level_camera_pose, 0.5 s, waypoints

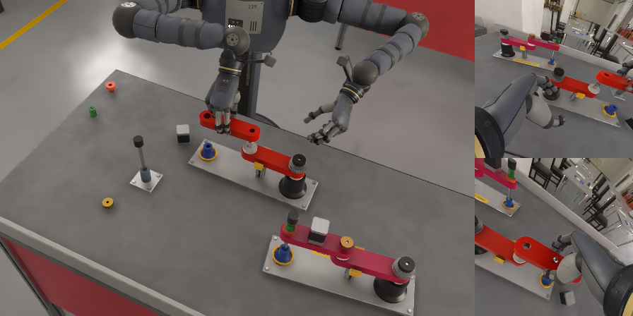R 21 892 871, 9 100 -5, -38 -1 -92, 39, tips 16 20 124, 24 73 125, 7 73 125, -10 43 56, -22 42 51. L 257 934 901, -77 64 -7, -9 0 100, 56, tips 15 -11 124, 24 -82 126, 6 -82 125, -10 -40 66, -22 -40 59. Base. Camera 1077, 4 77 64, 100 -5 0
R505723468509600495462499408039t500500500i500500500m500500500r500500500l500500500 L564733475423564493491500600056t500500500i500500500m500500500r500500500l500500500 B500500500

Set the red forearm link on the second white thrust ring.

R505726468509599495461499408025t503540484i497479494m499478492r500499500l501499501 L565733475424564493491500600056i500501500r500499499
